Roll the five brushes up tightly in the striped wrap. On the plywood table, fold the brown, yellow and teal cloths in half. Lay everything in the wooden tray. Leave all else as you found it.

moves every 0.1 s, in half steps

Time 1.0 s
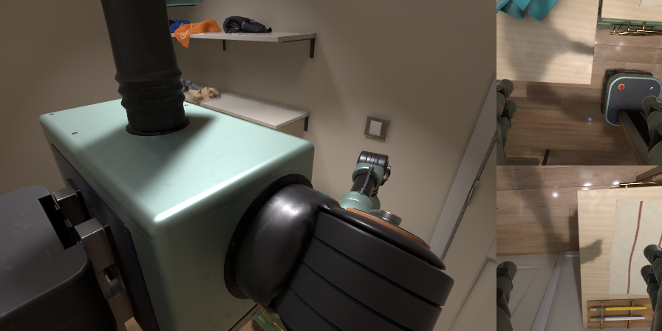C528 R585647417500600500429500570126t500425646i512574647m488574647e546588347 L462646470500600500571500430126t500575645i512426647m488426647e402595417

R499498496t500501500i500499500m500499500 L500498497t500499500i500501500m500501500
R502498493500502500500 L502496496500502500500
R505498488503504500500 L504494496501504499500
R511498479503510500500t500503501i500498501m500498501 L513492496501510499500t500496501i500503501m500503501
R517496471504516502500t500511504i500492503m500492503 L522488494501518499500t500487504i500510503m500510503
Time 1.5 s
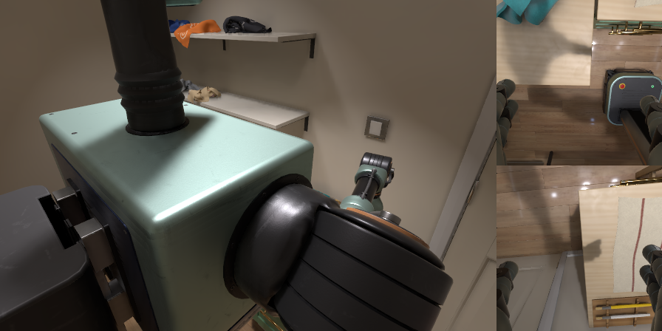C528 R587647414500600501433499574126t500427646i512572647m488572647e546591345 L464645470501600500567500426126t500572646i512428647m488428647e403595417

R522496464504520502500t500503500i500499500m500499500 L527486494503522497500t500495500i500505500m500505500
R523498463505522503500t500512503i500490502m500490502 L529486496504522499500
R521498463505522503500t500498497i500501498m500501498 L529486496504522499500t500502497i500500498m500500498
R518496463504520502500t500499498i500499498m500499498 L529486496503522497500t500499499i500502499m500502499
R516496464504520502500t500498497i500501498m500501498 L526488496503522497500t500497500i500504500m500504500
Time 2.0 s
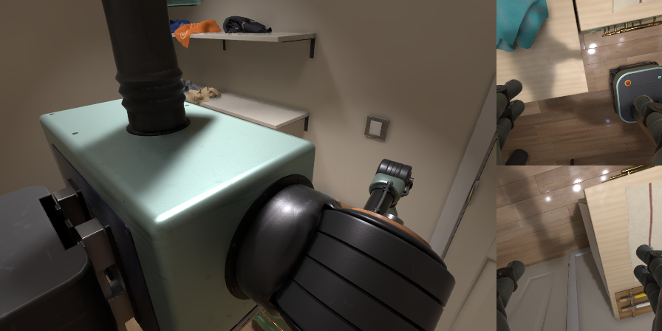C528 R592647405498600506449494586116t500433646i512566647m488566647e546598338 L472642469503600503550501414115t500567646i512435647m488435647e410600417

R516496464504522502500t500502499i500498499m500498499 L526488496504522499500t500496500i500504500m500504500
R516496464505522503500t500504500i500496500m500496500 L526486496504522499500t500496500i500504500m500504500
R515496465505520503500t500504500i500496500m500496500 L529484496503522497500i500504500m500504500
R513496464504520504500t500503500i500496500m500496500 L529486496504522499500t500498500i500504500m500504500
R512496465504520504500t500503500i500496500m500496500 L529488496504522499500t500497500i500504500m500504500
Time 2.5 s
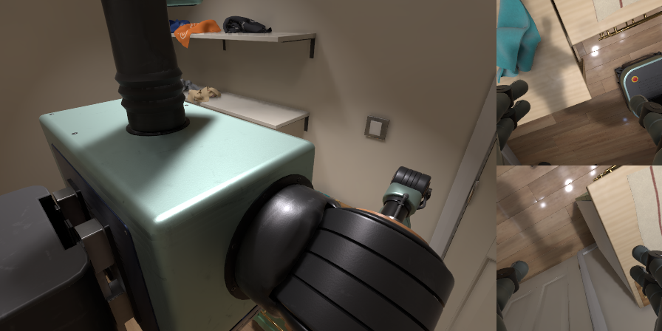C528 R596646396497599511467489594106t500438646i512561647m488561647e547604331 L479639469505600506531504405104t500562646i512441647m488441647e418604416

R510496467503522503500i500496500m500496500 L527488494504522499500t500494500i500504500m500504500
R507496469504522502500t500502500i500496500m500496500 L526486496504522499500t500496500i500504500m500504500
R509494468505522503500t500502500i500495500m500495500 L527486494506522498500t500492500i500504500m500504500
R508494466504522504500t500504500i500495500m500495500 L527486494504522499500t500497500i500505500m500505500
R506494465504520504500i500495500m500495500 L527486494504522499500t500492500i500505500m500505500
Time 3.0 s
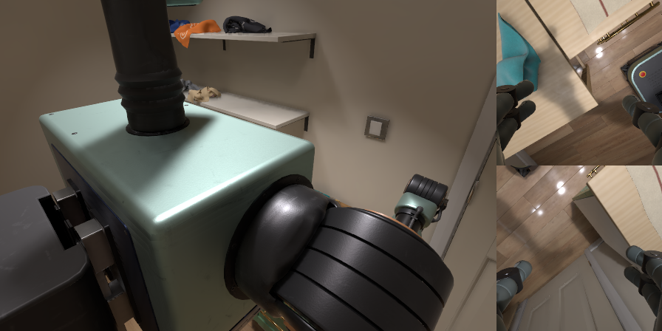C528 R599645388497599515487484598095t500442646i512555647m488555647e548609324 L487636469508599508511507401090t500554646i512447647m488447647e425606415

R505496466504520504500t500504500i500495500m500495500 L529486496504522499500t500499500i500505500m500505500
R505496466504522504500i500495500m500495500 L527486497506522500500t500492500i500505500m500505500
R503494465504522504500t500504500i500495500m500495500 L527488497506522500500i500505500m500505500
R503494465504522504500t500508500i500495500m500495500 L526488496504522499500t500492500i500505500m500505500
R501494465502520506500t500504500i500495500m500495500 L526486496504522499500t500494500i500505500m500505500
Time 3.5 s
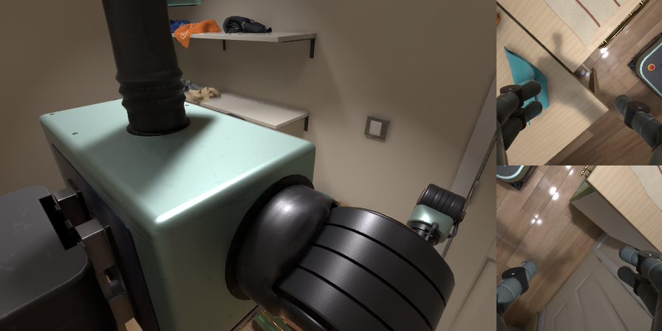C528 R600644381497598520506481598084t500447646i512548647m488548647e549613315 L494633468510599510492511401076t500546646i512453647m488453647e434608414

R499494466502520506500t500506500i500499500m500499500 L527486494506520500500t500494500i500505500m500505500
R499494466504520504500t500508500i500492500m500492500 L527488497506520500500t500495500i500505500m500505500
R499492466504522504500t500501500i500496500m500496500 L527488497506522500500i500505500m500505500
R498492464504522507500t500502500i500495500m500495500 L527488494506522500500t500496500i500505500m500505500
R496492466504520507500t500502500i500496500m500496500 L526486496507522499500t500495500i500505500m500505500
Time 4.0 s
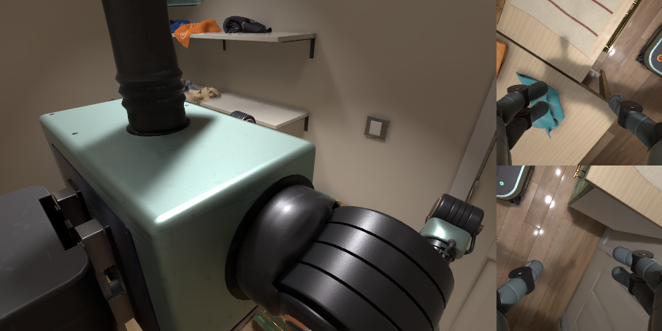C528 R600642371496597524528478593071t500454646i512542647m488542647e551616305 L502630468513598513470516406060t500538646i512461647m488461647e442610413

R495494464502520506500t500504500i500496500m500496500 L526486496507522499500t500495500i500505500m500505500
R494492463502522506500t500505500i500499500m500499500 L527486497506522500500t500495500i500505500m500505500
R493492466504522507500t500510499i500491499m500491499 L527488497506520500500t500495500i500505500m500505500
R492492464504522507500t500503500i500496500m500496500 L527488497506520500500t500494500i500505500m500505500
R492492464505522506500t500505500i500495500m500495500 L526486496506522500500t500495500i500505500m500505500
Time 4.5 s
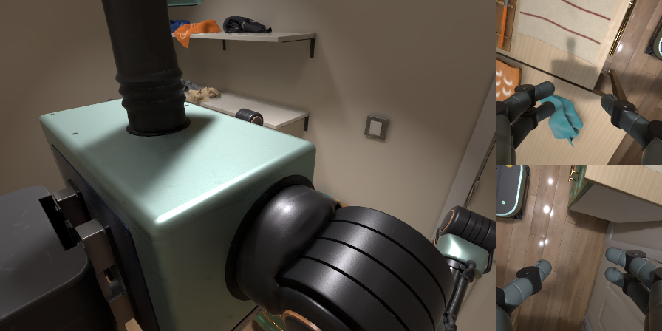C528 R598641362496596528548478585055t500462645i512535646m488535646e552618293 L510627468515598515451521415046t500530646i512468647m488468647e450610411

R489492464504520507500t500505500i500497500m500497500 L526486496506522500500t500495500i500505500m500505500
R488492465504520507500t500505500i500496500m500496500 L526488496507522502500t500495500i500505500m500505500
R486492467502522506500t500505500i500495500m500495500 L527488497507522502500t500495500i500505500m500505500
R486492467502522506500t500504499i500497500m500497500 L527486497507520502500t500495500i500505500m500505500
R488492471504518507500t500514497i500490498m500490498 L521488497506516500500i500505500m500505500
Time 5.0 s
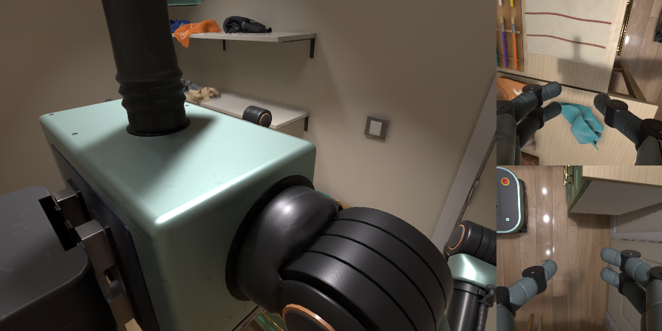C528 R595639353496595532566478572043t500469645i512530646m488530646e554617278 L518624467517597518435525428031t500523646i512475647m488475647e459609409

R491494481502512506500t500503500i500498500m500498500 L513492496504512499500t500497499i500501499m500501499
R494496490t500509499i500493499m500493499 L504496499t500493498i500505499m500505499
Rt500496501i500503501m500503501 L500498500t500500499i500503500m500503500
R497498500500500500500t500496501 L497498500500500500500t500502500
hold
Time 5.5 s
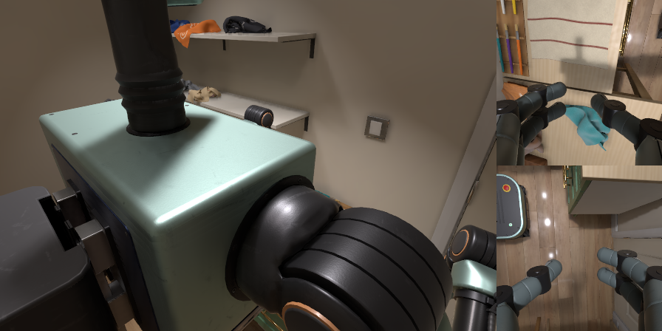C528 R594638351495594532569479570037t500472645i512527646m488527646e555617273 L519623467518597518433526431025t500521645i512479646m488479646e460609409

hold
L499498499
hold
R497496497
hold
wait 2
